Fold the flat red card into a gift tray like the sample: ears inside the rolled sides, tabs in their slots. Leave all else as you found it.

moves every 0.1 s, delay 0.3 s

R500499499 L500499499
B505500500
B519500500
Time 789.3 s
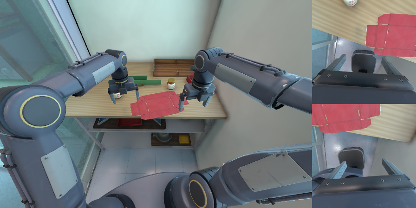C547 R544604341500600500597500523110e574534269 L462614361500600500597500523110e441542287

B535500500
B546500500
B547500500
B538500500
B522500500
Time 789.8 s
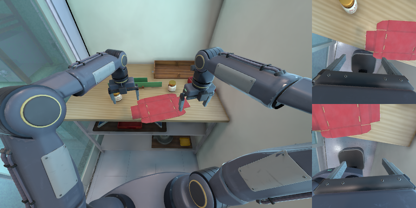C547 R544604341500600500597500523110e575534268 L463614362500600500597500523110e441542285

R500498495
hold
hold
L499501501
hold
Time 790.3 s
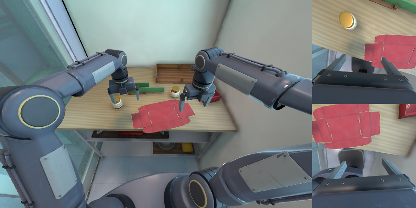C547 R544604340500600500597500523110e574534269 L463614361500600500597500523110e441542286

hold
hold
R494504505501494502490 L507501497502506499490
R488509513502487505474 L516504495505512498474
R482515521504481507500 L526506493507519497500
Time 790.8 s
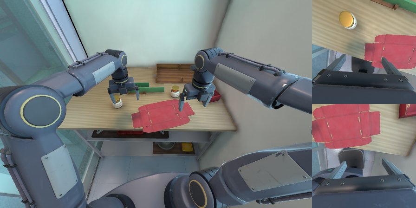C547 R544604341500600500597500523110e574534270 L463614361500600500597500523110e441542287

R479518526505476509469 L531508492509524496460
R476520528505473510500 L534509491510526495500
R476520529505473510487 L535511490510526495471
R476520528505474509500 L535511490510526495500
R475520528505473510493 L536512489510526495493
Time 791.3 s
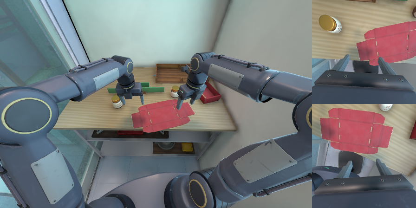C547 R536611351488599503585509551070e572534277 L474617359506599510600495493081e440540284

R475520527505473510500 L535513489510526495500
R476519526506473510497 L535513489510526495497
R476519526506473510500 L535513489510526495500
R476520527505473510500 L535514489509526495500
R476520527505473510500 L536516489509527495500
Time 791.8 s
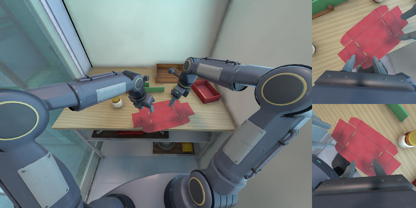C547 R524621365470595501550515585049e569538294 L492624354522595521585492448050e438539281

R477519526505474510500 L535516489510526495500
R477519525505473510500 L535517487510526495500
R478519524505474510500 L534517488510525495500
R482516520505479508500 L527516490508521496500
R487510513503486506500 L518510493505514497500
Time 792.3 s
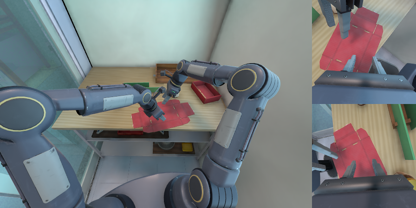C547 R512632379455589490502512599049e567549316 L511632348540589522551498414050e437543287

R493504506502492503500 L510505495503508498500
hold
hold
hold
hold
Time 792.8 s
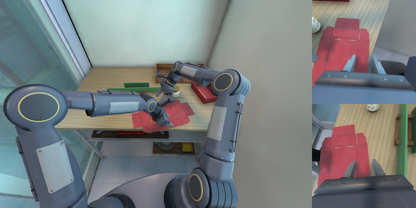C547 R505638387450585481473505596049e565563330 L521638345550585518526506404050e436548294

hold
hold
R499499498 L499499498
R499498498
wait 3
R500505498502500500500 L499505499498500500500
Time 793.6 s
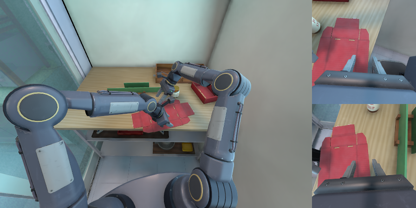C547 R505638387450585482474505596049e565563330 L521638345550585518526505404050e436548295

R500512496503500501500 L499511499497500499500
R500519496504500501500 L499518499496500499500
R500521497505500501500 L499522499495500499500
R500519498 L499520500
R500513498 L499513500
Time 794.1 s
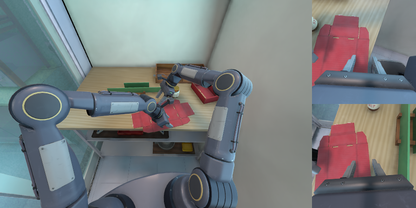C547 R505641386449585484474502596049e566563329 L521641345551585516526502404050e436550296

R500507498 L499506499
hold
R499503498500500500500
hold
R499503499
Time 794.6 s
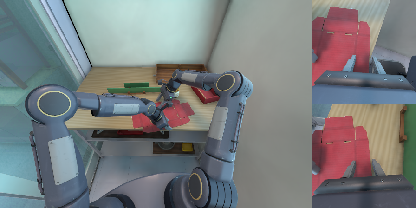C547 R505648386449585487474498596049e567564330 L521648345552585513526499404050e436555301

R500504500500503500500 L496503499499503500500
R500504502501506500500 L492504499499506500500
R501505504501509500500 L486504500499509500500
R501505506501511499500 L481504501499510501500
R501505506501510499500 L481505502499508502500
R500505506501507499500 L485505501499506502500
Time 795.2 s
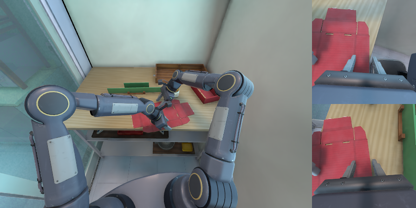C547 R505648387447584490479499598050e567564330 L520648345553584510521499402049e434556303

R500504506498504499500 L489504501502502502500
R499503505496502499500 L491503501505500502500
R499502504497501499500 L494503500505499503500
hold
hold
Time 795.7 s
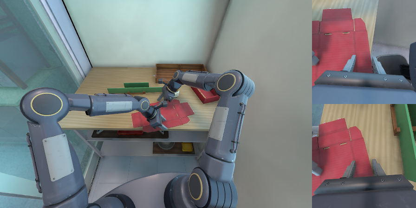C547 R506648388447585491490504599050e567563330 L515648346554584506508502400049e427560305

L496501499499499501500
hold
hold
hold
hold
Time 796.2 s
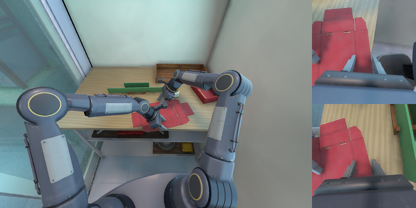C547 R506648388448585490490506599049e566564330 L514648346553584509509506401050e428558303

R499497502 L499496498
R499492502501500500500 L501492497
R501491499501496500500 L512490498500495500500
R503492497500491500500 L522493499500491500500
R504497497500489500500 L522497501500489500500
R502500497500489500500 L514500502500489500500
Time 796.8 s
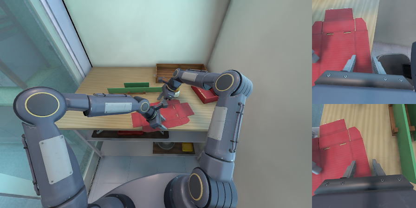C547 R506646389448585490490505599049e567564329 L515646345552585509510505401050e428557301

R501506496 L505506502
R500510497500498500500 L501511500
R500509498 L499509500
L499503499
hold
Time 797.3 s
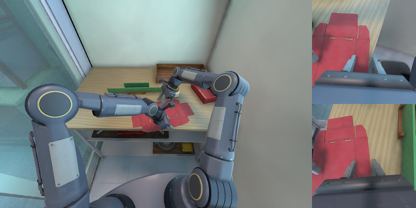C547 R508647387450585483476505597049e566566332 L522647346550585517524505403050e439553300

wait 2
R501502495 L498502504500500500500
R502502491499500499500 L497501508501500500500
R503502486499500499500 L495501513
R503502485500500500500 L494501517499500500500
R503500484506499501500 L494499519493499499500
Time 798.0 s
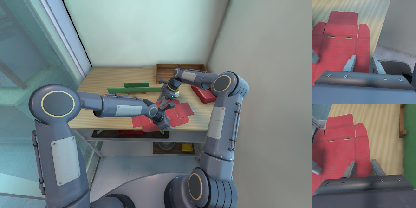C547 R508648387450585483476505597049e567567332 L522648346550585517524505403050e439554301

R503498486512499503500 L496497515487499497500
R503497486515499503500 L495496515485498495500
R503497487513499503500 L496496515487498495500
R501497495500499500500 L497496507500498499500
R499497503486498497500 L500496499514498503500
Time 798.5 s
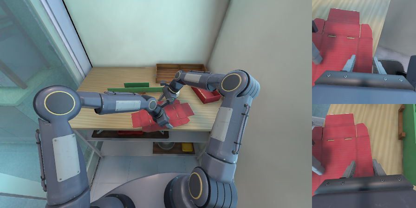C547 R508647385447584495477492597052e571561326 L522647348552585505523492403051e435559305

R497498507480499495500 L501496494520498505500
R497498507482500495500 L501498490518499504500
R498504505487500496500 L501504492514500503500
R499508501491500497500 L500508496510500502500
R499507499 L500506499
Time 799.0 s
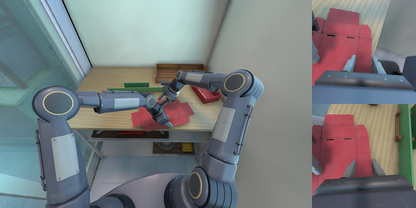C547 R508645386447584492476494597049e570562327 L522645347552585507524493403050e435557304

hold
R499500499500500500500
hold
hold
R502501490 L497501507
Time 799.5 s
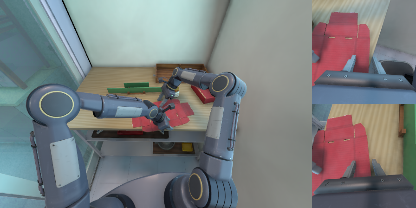C547 R507648388450585480476508597049e565568333 L522648345550584520524508403050e440552299

R504502482502500500500 L495502515499500500500
R504497482505499501500 L495497515495500499500
R503492485506499501491 L496491514493499498491
R502489485503499501500 L495486515
R502489485499499500481 L495484515501498499481
R502490486 L494485515
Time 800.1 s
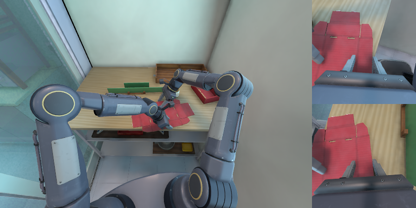C547 R508647385449585486477503597051e568564329 L522648347550585515523503403052e438555302

R502494485495498498482 L494487514504498500473
R500498483495499498500 L490492517505499501500
R498502482496501499490 L487499514503500501489
R496500482497502500500 L485500509502502501500
R495498482498503500500 L486499505502503501500
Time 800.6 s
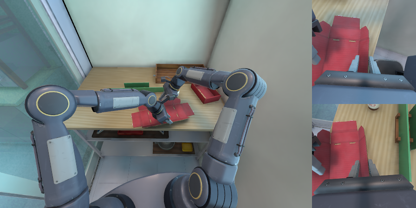C547 R509639384448585491477496597025e571558325 L522640350553585510523497403025e434556303

R495499480499503499500 L487499505502503500500
R496501479500503499500 L489502508502502500500
R499504480 L491505511
R501506484 L495506512
R501505489 L497504509501500500500
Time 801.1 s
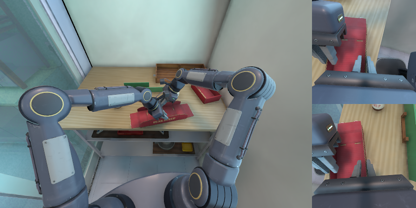C547 R508639375448585490481499598015e571554319 L516639353552585509519499402015e430557302

hold
L498499502
hold
hold
R498493501499498500500 L500492496501498500500
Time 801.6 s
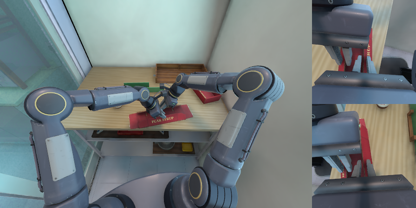C547 R508641370448585492483499598015e572552316 L514642357552585508517499402015e429560304

R497487506499496500500 L502486489501496500500
R496486513 L504485483
R495489517 L504489479
R495491520 L504492478
R496493517500500499510 L503493479500500501494
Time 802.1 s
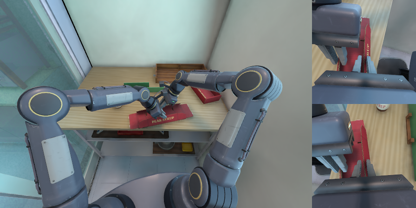C547 R507638372448585490480499598015e572552317 L515638354552585510520500402015e429557302

R500492501501500496500 L496494480500500503500
R505492482502500491535 L488495479499500505485
R510497466503500488500 L479496477498500507500
R512507461503500489532 L472498476498500509500
R511519468501500493500 L468501480498500510500
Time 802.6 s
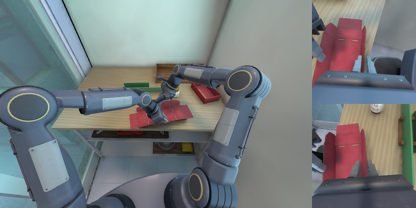C547 R506634377452587490479500598031e569554320 L515635344550586511521500402014e430550295

R507527480 L465505484498500511500
R504528491 L464510488497500511500
R501525496 L463513488497500511500
R500518499 L462517489498500510500
R499513499 L463518492498500510500
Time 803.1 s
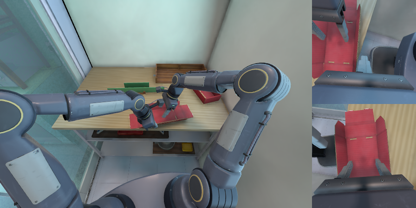C547 R511642363463593492479500598070e569547311 L500636334535593508521501402000e427544286

R500509499 L473511511
R500510499 L484503531
L491498541
L498497538
L508496533
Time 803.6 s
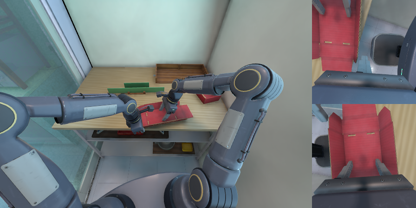C547 R511648364463593492479500598070e569549315 L483643335521598505521500402000e425543284

L517496525
L524498515
L522500508
L503501504
L479500506
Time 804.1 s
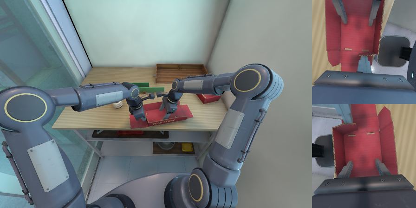C547 R511648364463593492479500598070e569549315 L486641352521598504521500402000e428550294

L463498513
L458495523
L459493534
L465492541500500501500
L477495547
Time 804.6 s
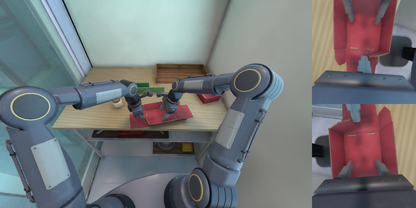C547 R511648364463593492479500598070e569549315 L480641357521598504521500402000e427552296

L489501547
L505508536
L518511517
L521508491
L516502470
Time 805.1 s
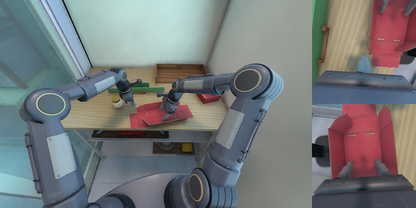C547 R511648364463593492479500598070e569549315 L468640379520598504521500402000e425562305

L513497462
L515496464
L521497473
L526497483
L528498494
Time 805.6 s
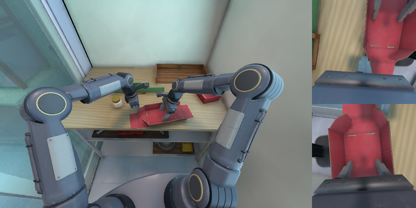C547 R511648364463593492479500598070e569549315 L476642370520598505521501402000e428559304

L523499500
L501501488499500504500
L478502473498500509500e493488486
L460502473498500510500e486487482
L451504482498500509500
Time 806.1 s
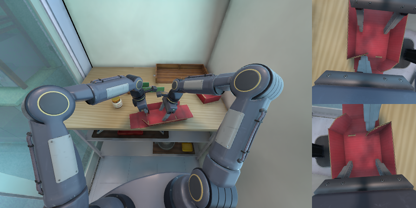C547 R511648364463593492479500598070e569549315 L488641364519598504521500402000e433556303

L449507488498500508500
L452510489498500508500
L460510491498500506500
L474508494499500504500
L486505497
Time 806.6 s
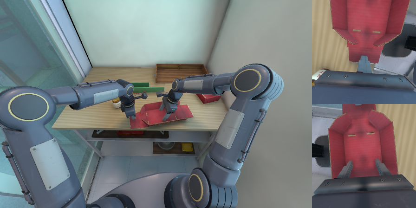C547 R511648364463593492479500598070e569549315 L466644354503600501521500402000e427551295

hold
hold
hold
hold
hold
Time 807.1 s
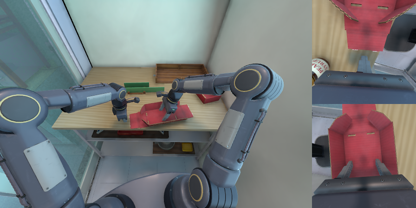C547 R511648364463593492479500598070e569549315 L456647352498600500521500402000e423550293

hold
L501500500
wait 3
L505505499
L510510498500499500500
L513508499
L512502501
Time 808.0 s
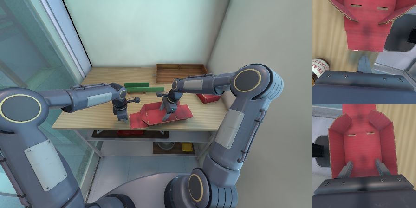C547 R511648364463593492479500598070e569549315 L457647352498600500521500402000e424550293

L509495502
L505490501
R499510498 L502491500
L497497499
L496505499
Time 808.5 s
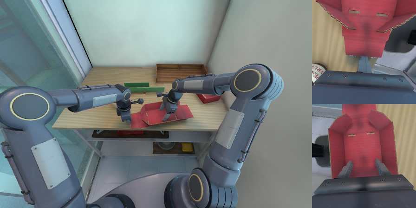C547 R511648364463593492479500598070e569549315 L461649352497600499522500403000e427551295

L498509499
L504507500
L507501501
L507494502
L507486502
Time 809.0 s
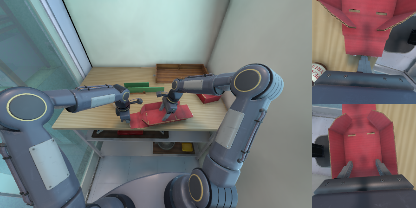C547 R511648364463593492479500598070e569549315 L460650351498600500522500402000e425551294

L509478502
R499510498500500500500 L511475502
L514476503
L516477503
L519483504
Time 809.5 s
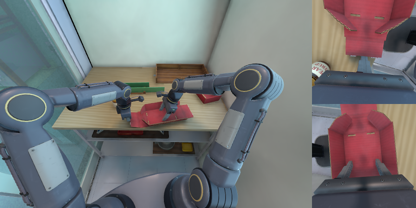C547 R511648364463593492479500598070e569549315 L462644352497600499522500402000e427550294

L522491505
L523499505
L524504505
L522508504
L518508504
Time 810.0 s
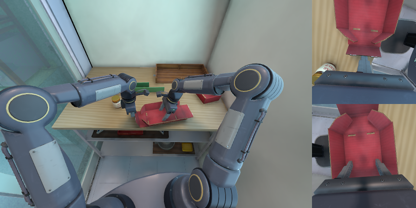C547 R511648364463593492479500598070e569549315 L470636354498600500522500402000e430548293

L499498500
L481488495
L467492492
L464506491
L473527494
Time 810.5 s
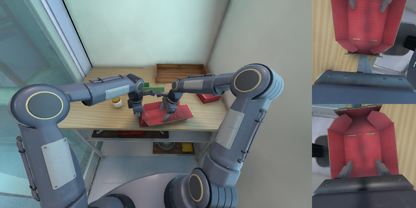C547 R511648364463593492479500598070e569549315 L475637355498600500522500402000e435550297

L486541497
L500535499
L508516501
L519504503
L525501505
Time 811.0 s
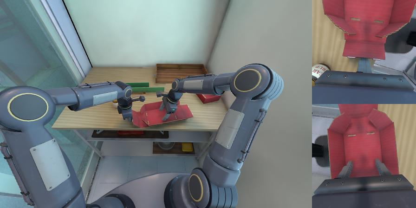C547 R511648364463593492479500598070e569549315 L463648352498600500522500402000e427550294

L525500505
L519500504
L511500502
hold
hold
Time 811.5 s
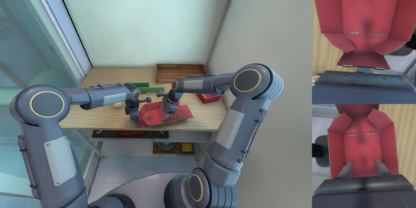C547 R511648364463593492479500598070e569549315 L472650354498600500522500402000e432553299

L506494501
L508488501
L510483502
L511483502
L513485502
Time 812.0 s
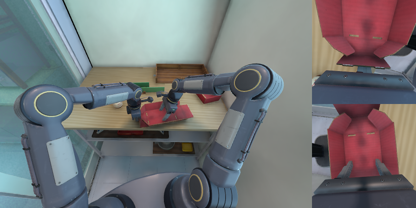C547 R511648364464593492479500598070e569549315 L473648355497600499522500402000e434553300

L514487503
L517490503
L518493503
L518497503
L515500503
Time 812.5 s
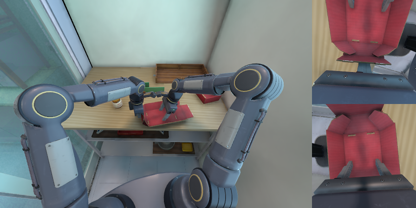C547 R511648364463593492479500598070e569549315 L478641356498600500522500402000e436551299

L510500502
hold
hold
hold
L485500496
